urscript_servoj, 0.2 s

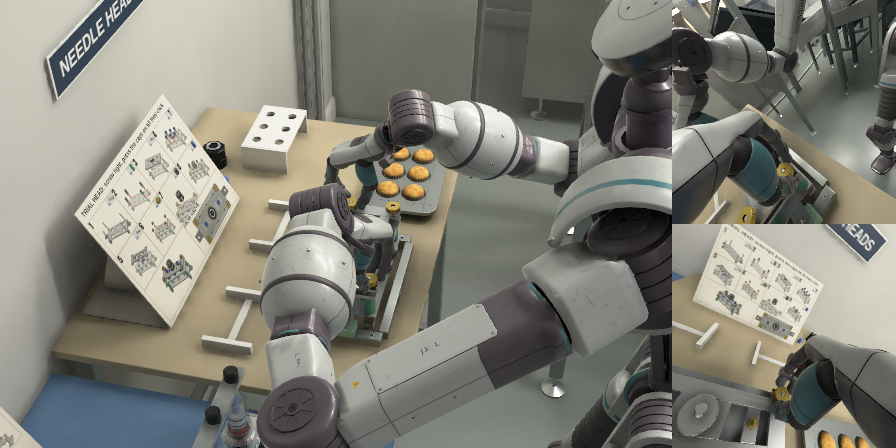R joints 25 36 -18 128 18 -95 41, 577 -243 137, 1 -1 -100, 99 -15 1, 20, tips 21 38 153, 34 79 154, 9 78 154. L joints 73 39 -79 116 89 -63 -37, 468 -36 134, 1 1 -100, 29 96 1, 20, tips 24 -38 153, 33 -78 154, 9 -78 154. Torso joints 555. Base. Camera 41 1201 1349, 28 -72 -64, -94 -35 -3
servoj([0.4341, 0.6215, -0.3218, 2.2294, 0.3177, -1.6632, 0.7094]) # right
rq_move(212) # right
set_thumb([0.021, 0.038, 0.153]) # right
set_index([0.034, 0.079, 0.154]) # right
set_middle([0.009, 0.078, 0.154]) # right
servoj([1.2739, 0.6790, -1.3749, 2.0288, 1.5513, -1.0942, -0.6418]) # left
rq_move(213) # left
set_thumb([0.024, -0.038, 0.153]) # left
set_index([0.033, -0.078, 0.154]) # left
set_middle([0.009, -0.078, 0.154]) # left
set_torso([0.555])
set_base([0.000, 0.000, 0.0000])

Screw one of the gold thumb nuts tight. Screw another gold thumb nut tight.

servoj([0.4366, 0.6190, -0.3227, 2.2288, 0.3169, -1.6660, 0.7119]) # right
rq_move(243) # right
set_thumb([0.027, 0.050, 0.149]) # right
set_index([0.033, 0.073, 0.152]) # right
set_middle([0.009, 0.074, 0.152]) # right
servoj([1.2896, 0.6276, -1.3727, 1.9484, 1.6965, -1.2067, -0.9135]) # left
rq_move(245) # left
set_thumb([0.021, -0.049, 0.150]) # left
set_index([0.032, -0.074, 0.153]) # left
set_middle([0.009, -0.073, 0.152]) # left
set_base([0.000, 0.000, 0.0001])
